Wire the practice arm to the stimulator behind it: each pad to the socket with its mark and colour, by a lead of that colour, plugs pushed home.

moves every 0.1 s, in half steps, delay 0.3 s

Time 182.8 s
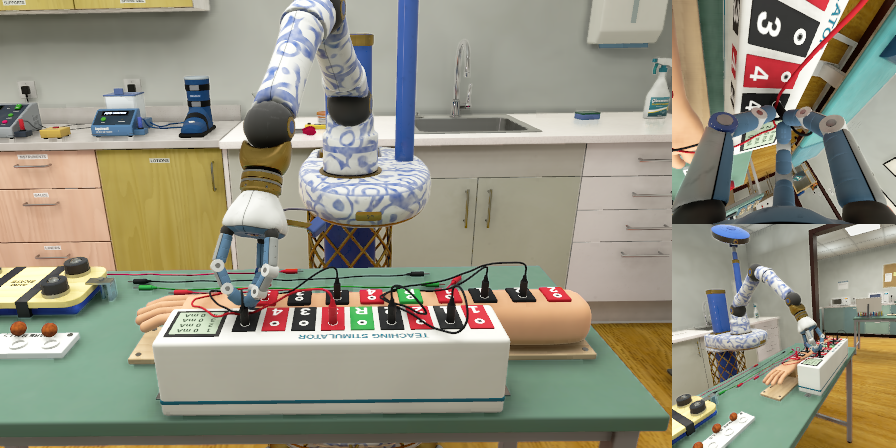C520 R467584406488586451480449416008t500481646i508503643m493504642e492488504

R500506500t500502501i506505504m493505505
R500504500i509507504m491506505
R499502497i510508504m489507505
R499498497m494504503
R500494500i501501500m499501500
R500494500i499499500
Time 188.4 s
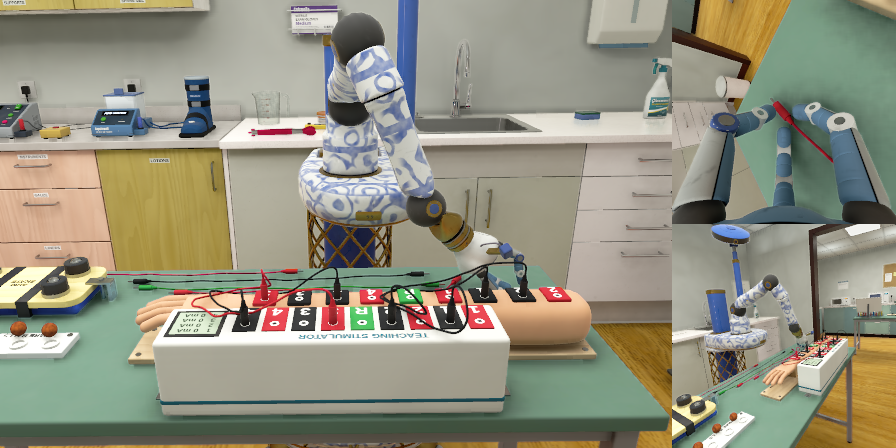C520 R586619480573568506432573494023t500481647i517509647m483509646e509503493

Ri500504500m500504501
Ri500506501
Rm499506502
Rt500504500i493500501m507499501
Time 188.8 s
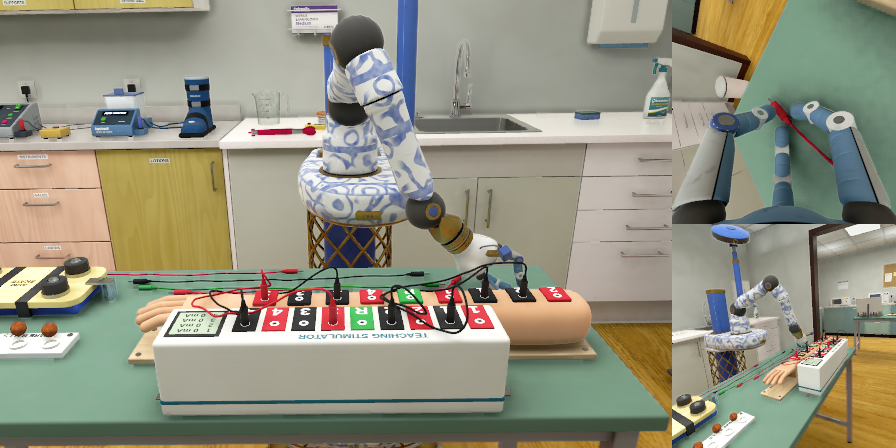C520 R585620480573568506432573494021t500481647i518506645m483507645e509504493

Ri487496495m513496495
Rm511497494
Ri496499498m504498497
Ri495499498m506499497
Ri494499498m507499497
Ri493499497m508498496
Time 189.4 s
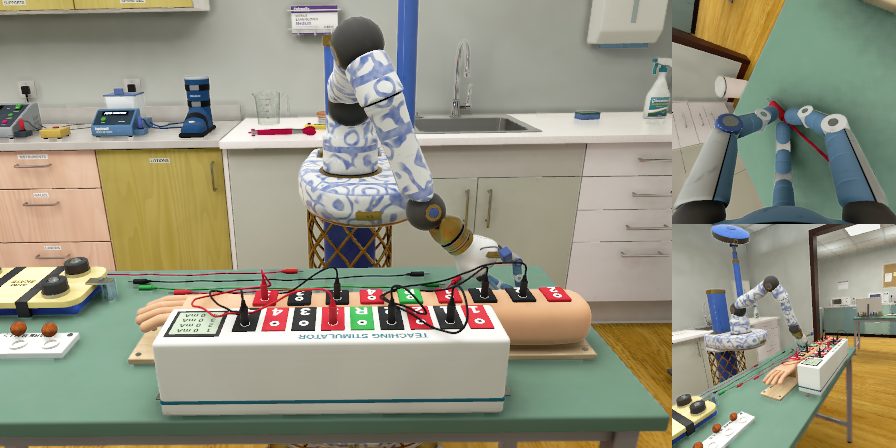C520 R586620480573569506432573494007t500484647i509503643m491503643e509504492

Ri492499497
hold
Ri491499497m508499497
hold
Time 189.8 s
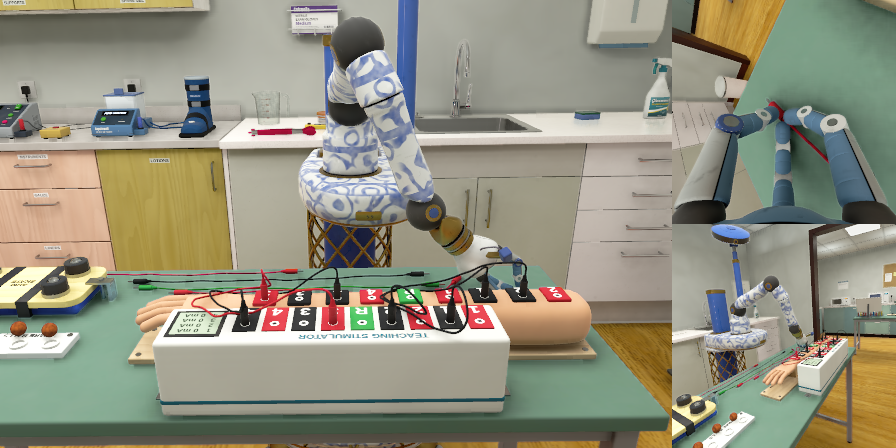C520 R586620480573569506432573494006t500484647i509503643m492503642e509504492

hold
hold
R500484500
R501466498
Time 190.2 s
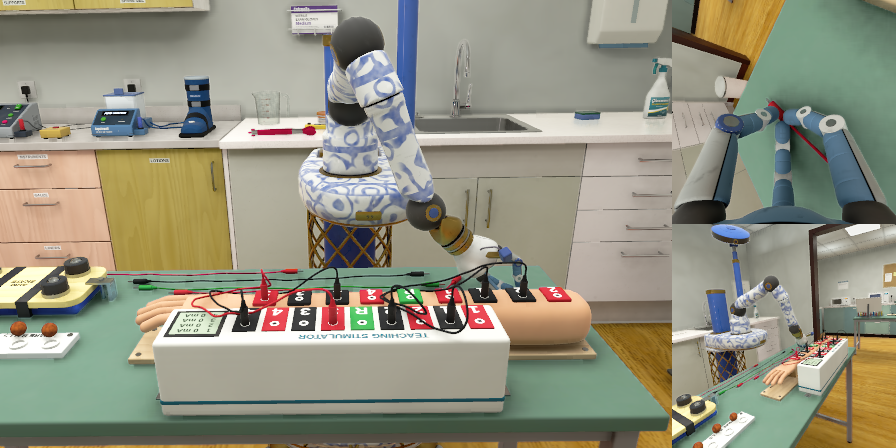C520 R586620480573569506432573494006t500484647i508503644m492502643e509504492

R500446496499494502500
R500434489499486506500
R503432477497474516500
R503436468495462522500
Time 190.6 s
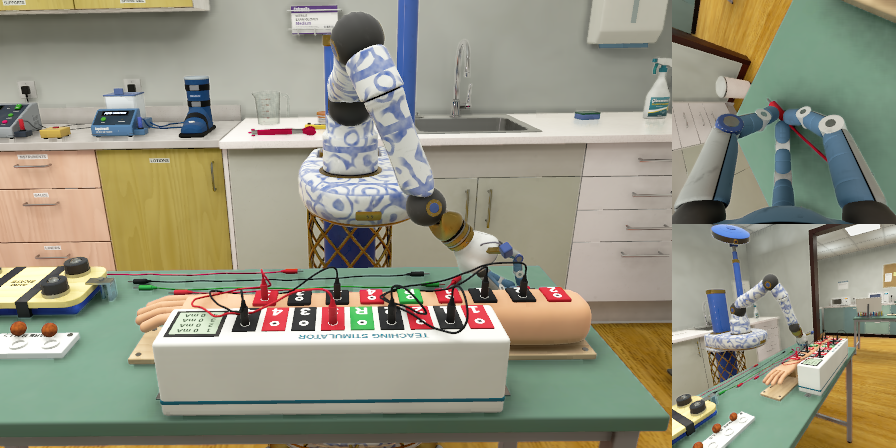C520 R585615479572569506432573494006t500484647i508503644m492502643e510498496

R502444464493456525500
R501454463490454528500
R502458466486454527500
R503462467484456526500
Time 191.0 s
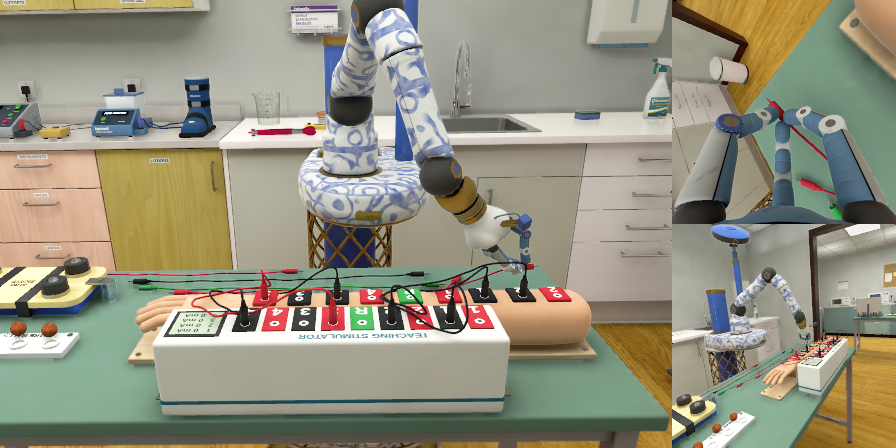C520 R585601475561577519427564476006t500484647i508503644m492502643e524488505

R503464467483456525500
R503468468482456523500
R503470468480456522500
R503470468478456521500
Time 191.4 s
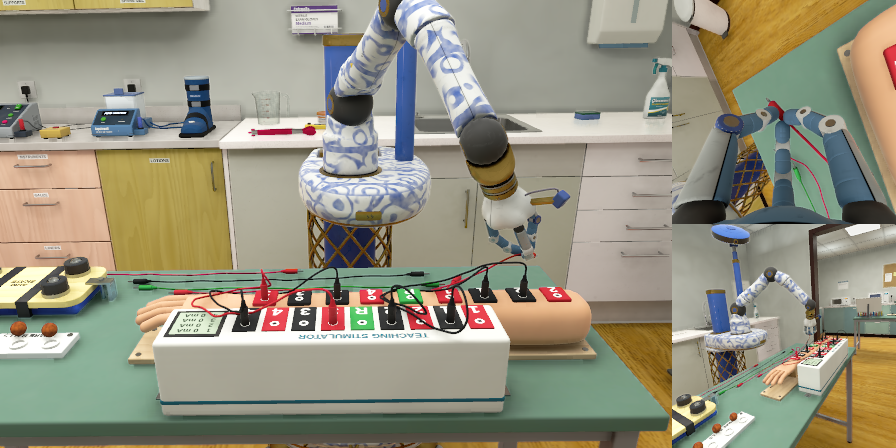C520 R585593468536589526428545446006t500484647i508503644m492502643e535487509

R504470471475456518500
R502472470473458517500
R502472470470458515500
R503474473468460513500
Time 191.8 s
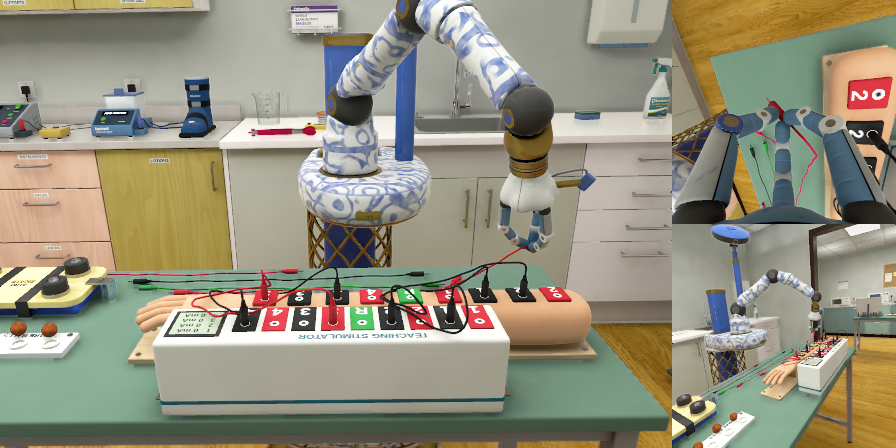C520 R584586460514597520445524420006t500484647i508503644m492502643e542488512

R503476473467460510500
R501478472466460509500
R501478472465462507500
R502478475463464504500
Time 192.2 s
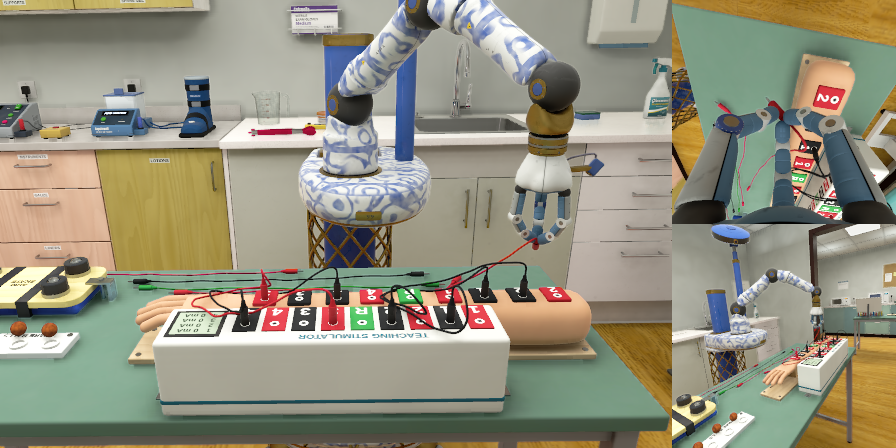C520 R584581454500600500472500404006t500484647i508503644m492502643e545485518

R502480475461464500500
R501484477460464498500
R501486477460466496500
R502490475459468493500
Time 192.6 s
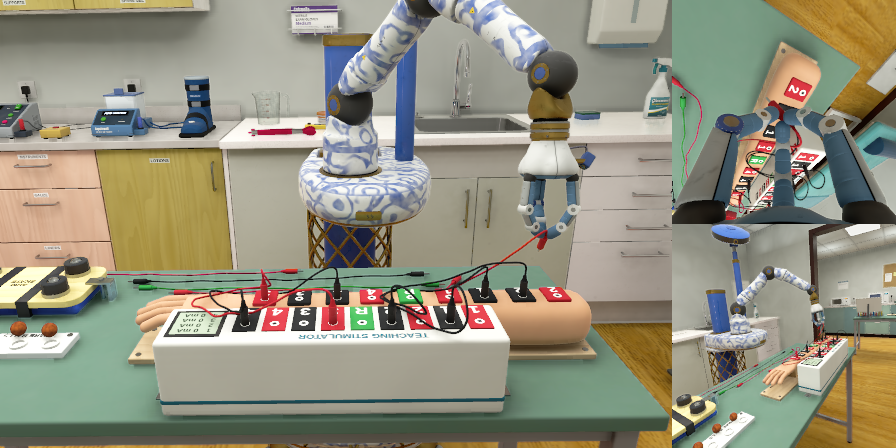C520 R585576447500596473500473404006t500484647i508503644m492502643e545478525

R506496476456472490500
R505502478457474488500
R504518485464478487500
R504532486470484489500
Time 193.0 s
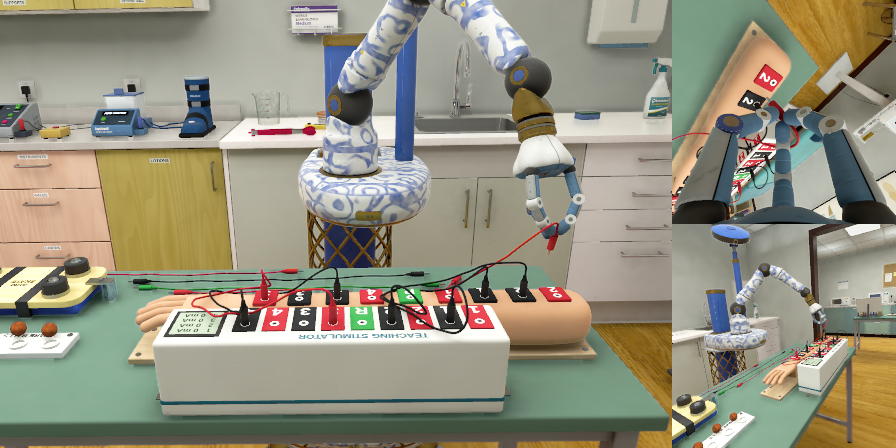C520 R585573440514584447521445419006t500485647i508503644m492502643e545474532

R501540492481492494500
R501542498
R498534499
R498524499
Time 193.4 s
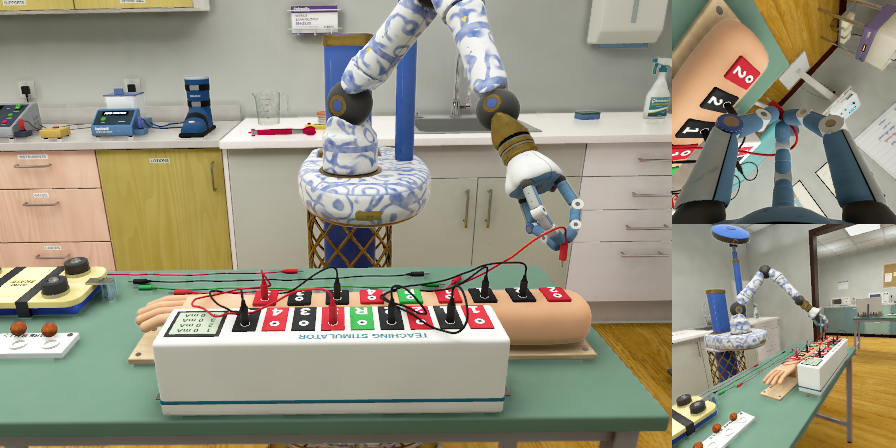C520 R587579437529566431527425439006t500485647i508503644m492502643e556480535

R500512500
hold
hold
hold
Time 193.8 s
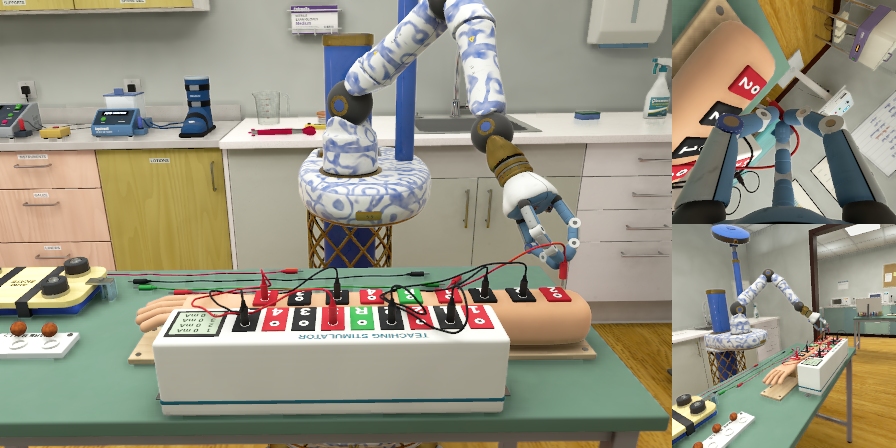C520 R587584436529566431526425439006t500485647i508503644m492502643e559483534

hold
hold
Rt500496499i488495492m512495492
hold
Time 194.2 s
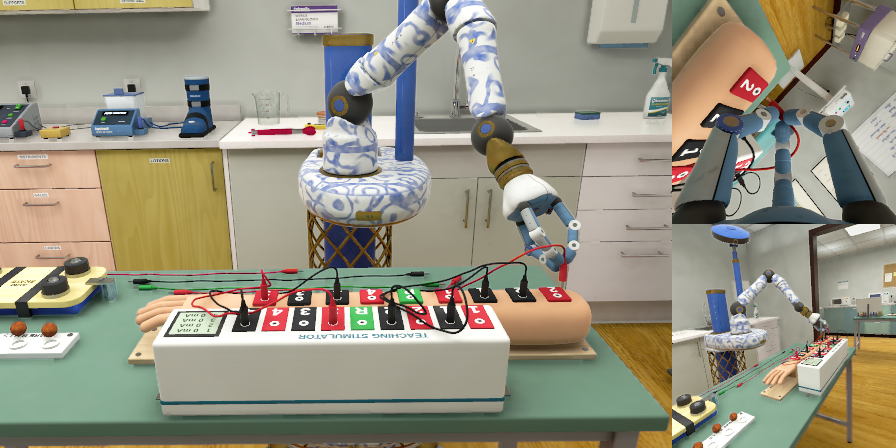C520 R587584436529566431526425440006t500485647i508503644m492502643e559484534

Rt500497500m512496493
Ri489498494m511499494
hold
Ri489499495
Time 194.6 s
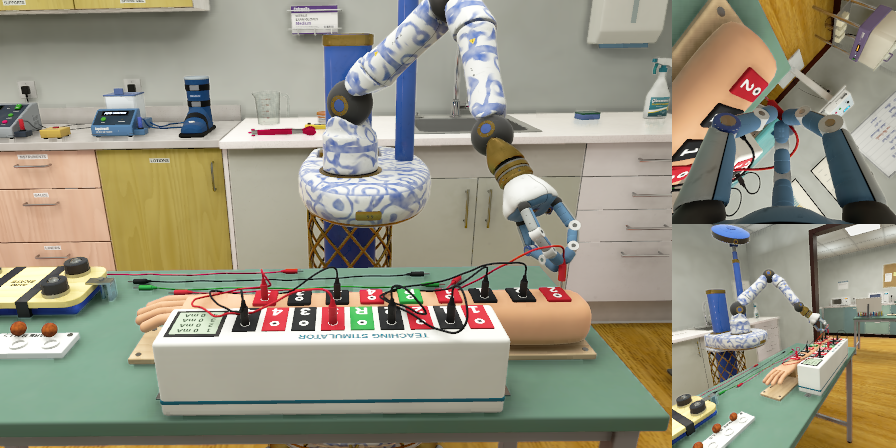C520 R587584436529566431526425439007t500481646i508501643m493500642e559483534

hold
hold
hold
R499506508
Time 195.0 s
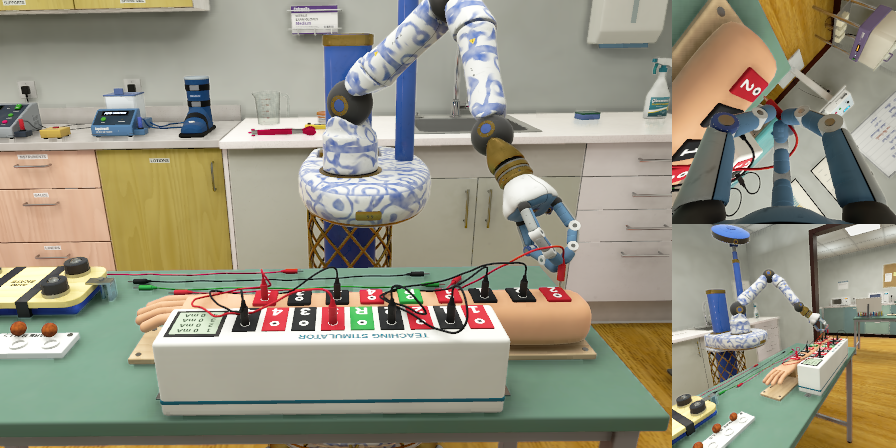C520 R587584436529566431526425439007t500481647i508501643m493500642e559483534

R497512512
R498512506
R497510497
R499508493
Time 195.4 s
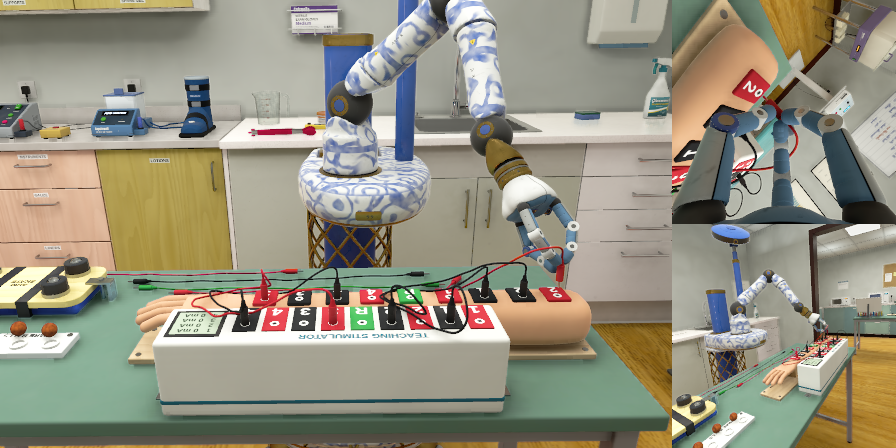C520 R587586438529566431526425439007t500481647i508501643m493500642e560484534

R499508493
R501508494
R502510496
hold
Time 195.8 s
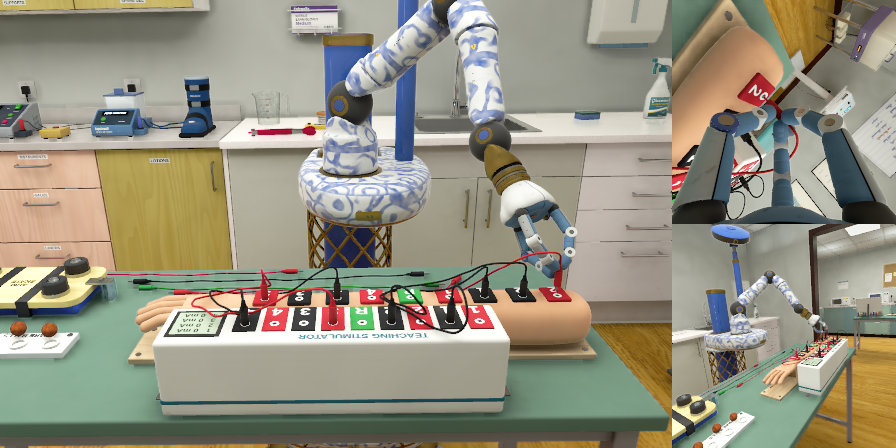C520 R587588436529566431526425440007t500481647i508501643m493500642e561486533

hold
R499506502500500500500
hold
hold
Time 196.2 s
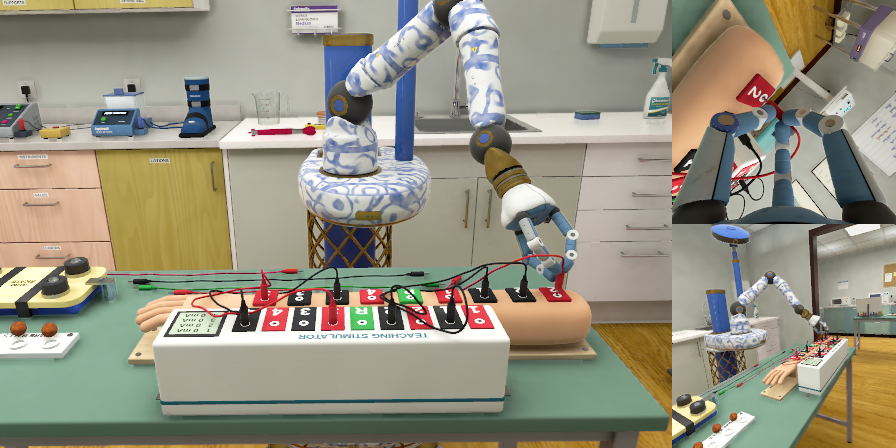C520 R587588436529566430526424440007t500481647i507503643m493502642e561486532

hold
hold
hold
hold
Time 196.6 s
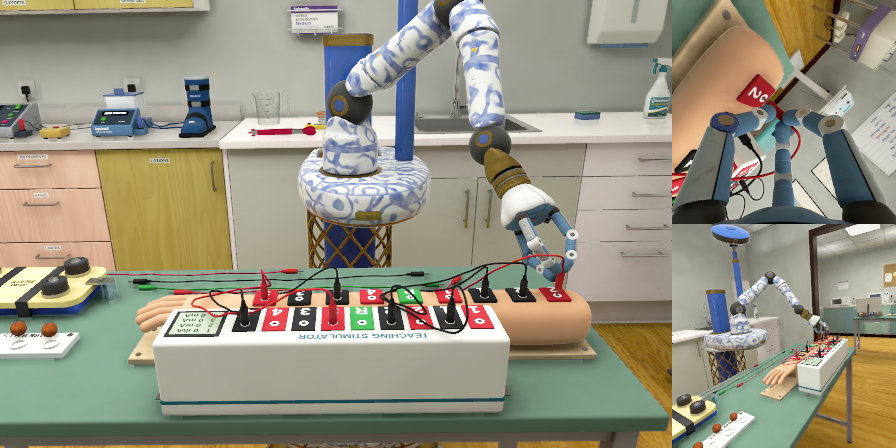C520 R587588436530565430526424440007t500481647i507503643m493502642e562487533

R500500500
R500494500
R500488500
R500486500
hold
R500496500
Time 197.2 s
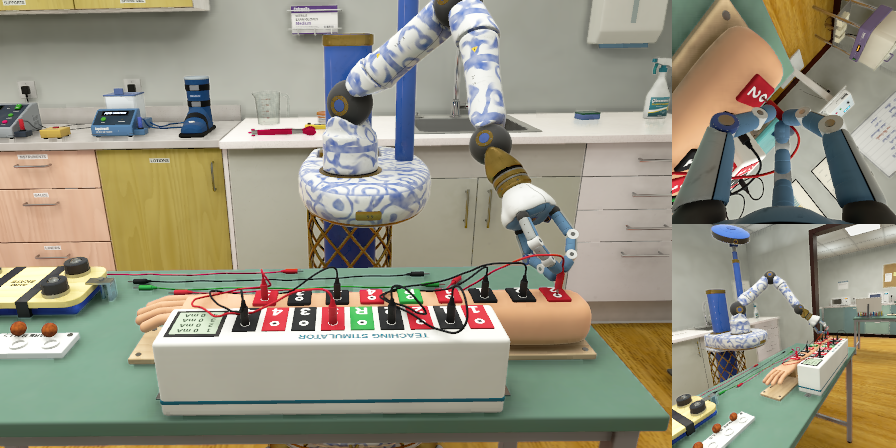C520 R587588436529565430526424440007t500481647i507502643m493501642e561486533

hold
hold
hold
hold
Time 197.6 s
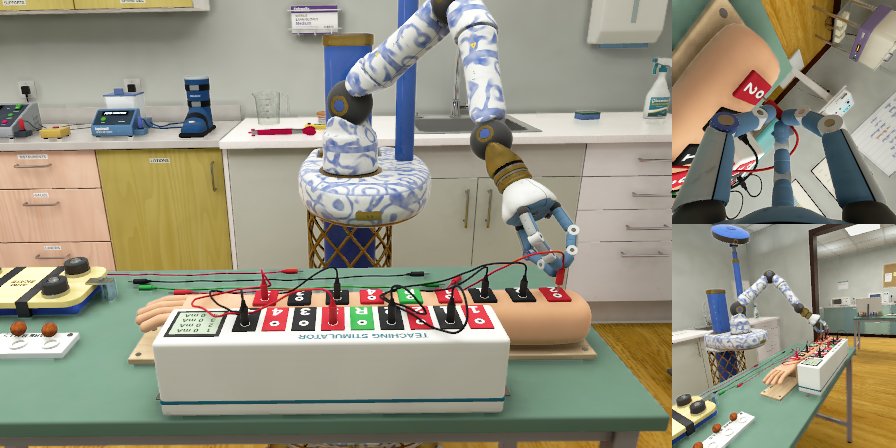C520 R587586436529566430526424440007t500481647i507502643m493501642e560485533

R500502504
R501504509
R499504502
R498506495
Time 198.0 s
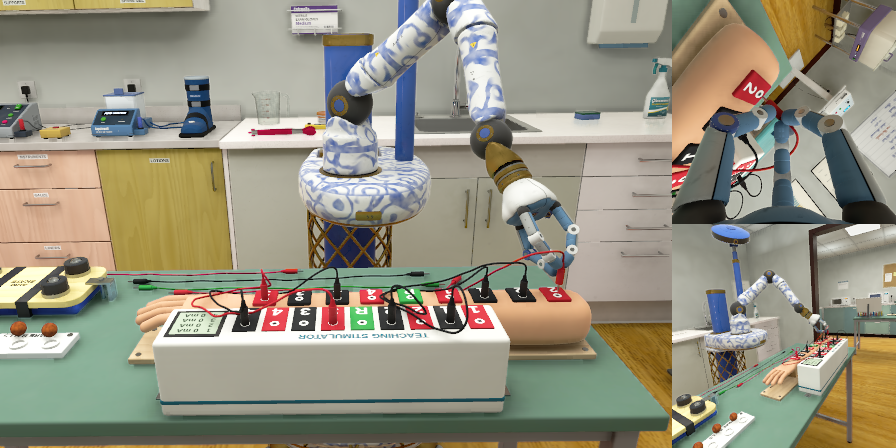C520 R587586436529566430526424440007t500481647i507502643m493501642e560485534

R499508491
R499508493
R498510499
R499510502
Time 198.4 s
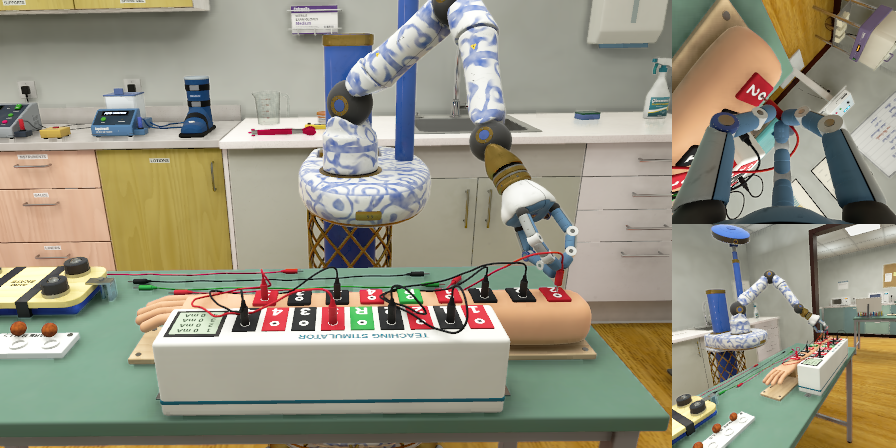C520 R587588436529566430526425440007t500481647i507502643m493501642e561486533

hold
hold
hold
hold
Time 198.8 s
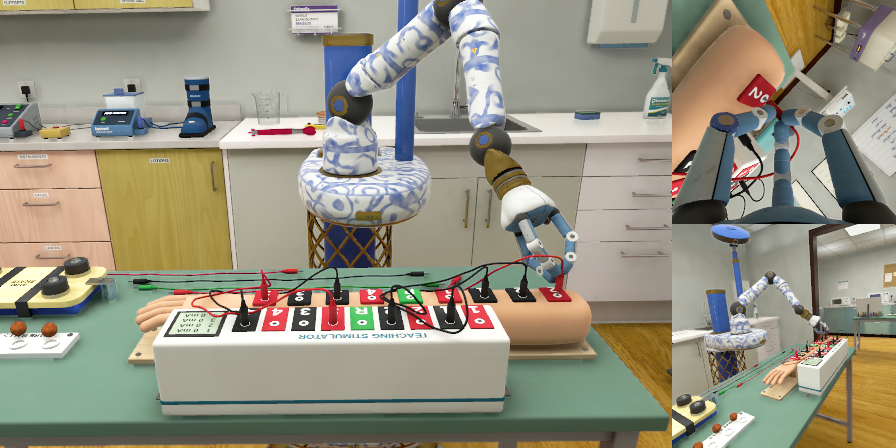C520 R587589436529565430526424440007t500481647i507502643m493501642e562487532

hold
hold
hold
hold
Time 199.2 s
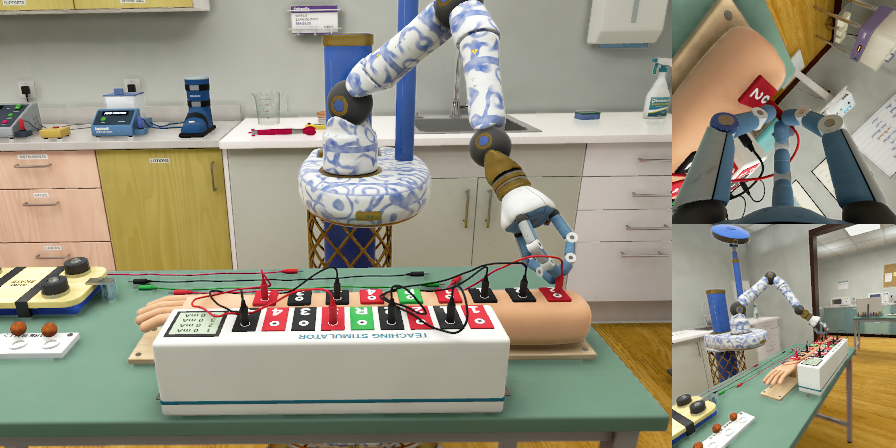C520 R587589436529566430526424440007t500481647i507502643m493501642e562487532

R499502502502500501500
R499506502514500504500
R502510501525500508500
R501512498535498515500
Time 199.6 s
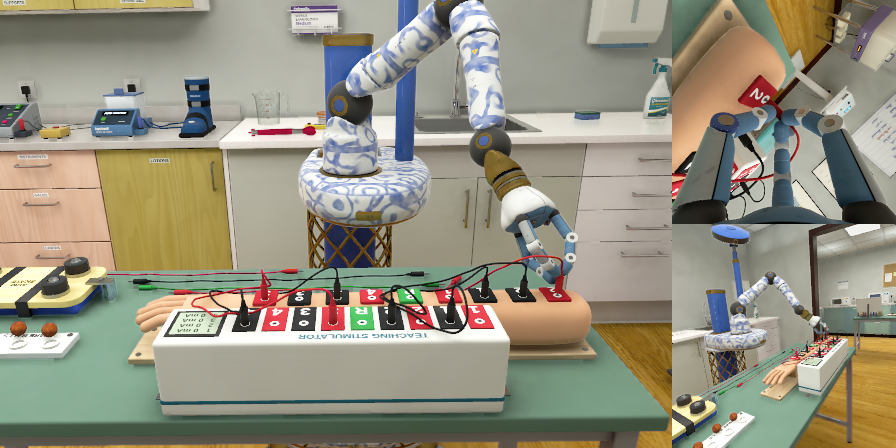C520 R587589436529566430526425440007t500481647i507502643m493501642e562487532

R502510496540498517500
R501506494535500515500
R500510496527500509500i490496494m512495493
R501512498515500504500m512496493
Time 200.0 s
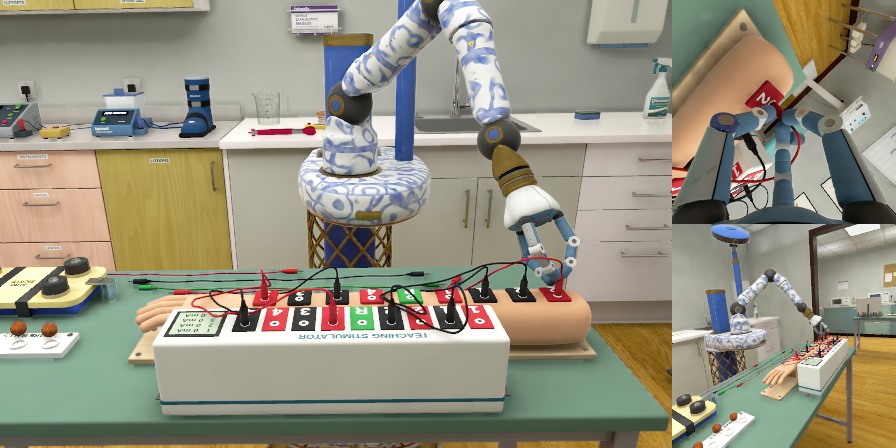C520 R587591437522582447533443425008t500481647i507503643m492503643e545483519

hold
R500514500504500502500m512497493
hold
hold
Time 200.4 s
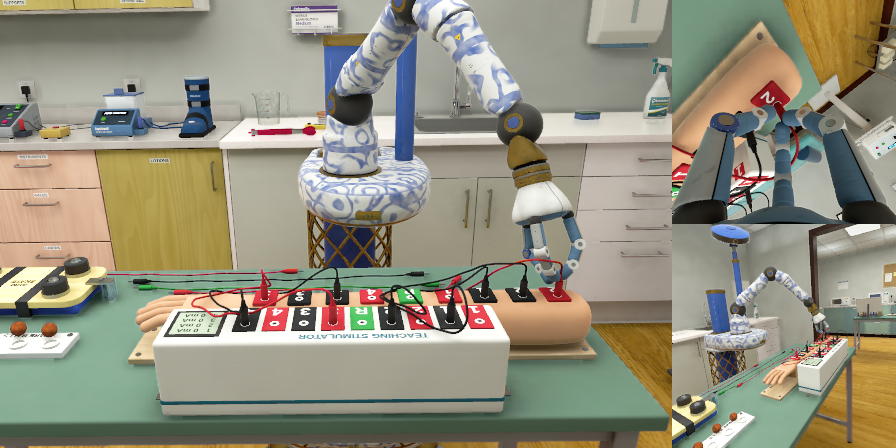C520 R587591436518588457535453419008t500481647i507502643m492502642e538485513

R500510500i506505503m494506503
R500506500t500499500i513510505m488510505
R501502498i514511505m487511506
Ri509507503m490507504
